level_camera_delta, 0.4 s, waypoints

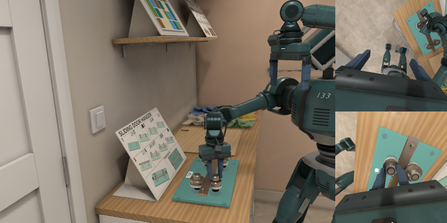R 154 490 999, 0 100 -1, -97 0 -23, 29. L 360 136 869, 0 100 0, -40 0 92, 110. Base. Camera 570, -1 23 97, 100 5 0

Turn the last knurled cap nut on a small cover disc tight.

R500500500500463500515 L500500500 B500500500
